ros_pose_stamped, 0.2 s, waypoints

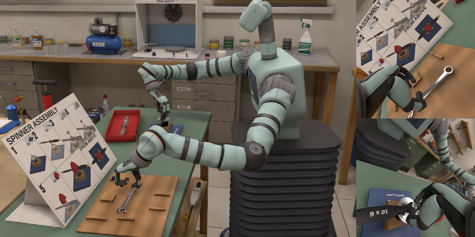R 496 -63 86, 0 -1 -100, -56 83 0, 5, tips 15 25 90, 16 49 91, 5 37 62. L 587 464 46, 1 0 -100, -98 20 -1, 14, tips 14 -21 90, 14 -58 92, 5 -37 62. Base. Camera 416 1499 683, 1 -93 -36, -100 -1 -1
right_pose: {position: {x: 0.4958, y: -0.0631, z: 0.0856}, orientation: {x: 0.293, y: -0.956, z: 0.003, w: 0.002}}
right_gripper: {position: 0.0050}
right_thumb: {thumb_x: 0.0147, thumb_y: 0.0253, thumb_z: 0.0903}
right_index: {index_x: 0.0156, index_y: 0.0492, index_z: 0.0914}
right_middle: {middle_x: 0.0051, middle_y: 0.0367, middle_z: 0.0619}
left_pose: {position: {x: 0.5865, y: 0.4641, z: 0.0456}, orientation: {x: -0.634, y: 0.773, z: -0.003, w: 0.002}}
left_gripper: {position: 0.0142}
left_thumb: {thumb_x: 0.0139, thumb_y: -0.0207, thumb_z: 0.0902}
left_index: {index_x: 0.0143, index_y: -0.0585, index_z: 0.0916}
left_middle: {middle_x: 0.0048, middle_y: -0.0366, middle_z: 0.0625}
base: {forward: 0.0000, left: 0.0000, turn_left: 0.000}

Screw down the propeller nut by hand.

right_pose: {position: {x: 0.4972, y: -0.0638, z: 0.0859}, orientation: {x: 0.073, y: -0.997, z: -0.001, w: 0.001}}
right_gripper: {position: 0.0000}
right_thumb: {thumb_x: 0.0156, thumb_y: 0.0328, thumb_z: 0.0875}
right_index: {index_x: 0.0164, index_y: 0.0423, index_z: 0.0876}
right_middle: {middle_x: 0.0051, middle_y: 0.0367, middle_z: 0.0589}
left_pose: {position: {x: 0.5868, y: 0.4641, z: 0.0454}, orientation: {x: -0.634, y: 0.773, z: -0.003, w: 0.002}}
left_gripper: {position: 0.0144}
left_thumb: {thumb_x: 0.0141, thumb_y: -0.0201, thumb_z: 0.0903}
left_index: {index_x: 0.0138, index_y: -0.0584, index_z: 0.0916}
base: {forward: 0.0001, left: 0.0000, turn_left: 0.000}
